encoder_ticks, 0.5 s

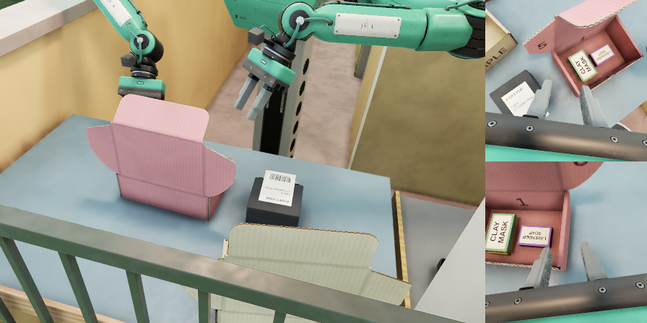R joints 97 36 -125 111 35 -44 84, 635 -118 911, 61 24 -75, 39 -92 2, 40. L joints 88 52 -88 117 70 -64 38, 607 173 1039, 45 -27 -85, -51 -86 0, 39. Torso joints 666. Base. Camera 1261 472 1461, -71 -32 -62, -45 89 6
3157,2458,631,3314,2445,1549,2999,40,3045,2642,1042,3374,2841,1316,2480,39,666,0,0,2048

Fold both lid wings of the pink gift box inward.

3276,2488,557,3231,2879,1773,2433,40,3019,2676,1058,3245,3063,1401,2010,39,666,0,0,2048
